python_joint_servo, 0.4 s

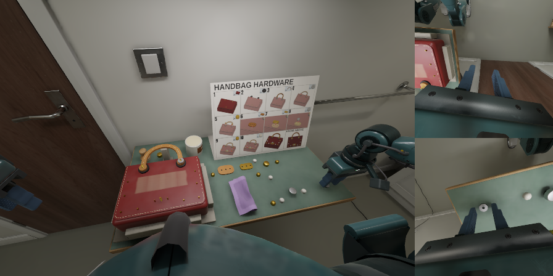R joints 106 101 -121 115 -100 78 -165, 296 -479 26, 0 -1 -100, -1 100 -1, 34. L joints 109 88 -97 131 -82 99 -146, 306 350 173, 1 1 -100, 16 99 1, 39. Torso joints 348. Base. Head -10 43. Camera 111 -14 482, 72 -13 -68, -18 -98 0
right.servo_j([1.851, 1.771, -2.111, 2.006, -1.741, 1.360, -2.882])
right.gripper.move(0.034)
left.servo_j([1.908, 1.544, -1.689, 2.294, -1.427, 1.728, -2.540])
left.gripper.move(0.039)
torso.move(0.348)
base.move(0.000, 0.000, 0.000)
head.move(-0.176, 0.751)

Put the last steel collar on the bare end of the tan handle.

right.servo_j([1.825, 1.752, -2.141, 1.985, -1.752, 1.304, -2.878])
left.servo_j([1.908, 1.543, -1.689, 2.293, -1.427, 1.728, -2.540])
